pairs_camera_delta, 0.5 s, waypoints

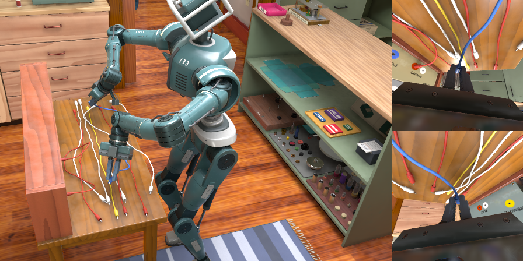R -465 -126 1879, -56 47 68, -47 49 -73, 11. L -304 168 1496, -18 98 2, 97 18 -14, 11. Base. Camera 1979, 7 -81 -58

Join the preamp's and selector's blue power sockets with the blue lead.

R: position x=-19 y=+65 z=-93 rotation rx=+1.6 ry=-21.0 rz=-14.7 grip=-11 | L: position x=-57 y=-6 z=+1 rotation rx=-2.0 ry=+25.0 rz=+18.2 grip=-11 | base forward=+0 left=+0 turn_left=+0.0
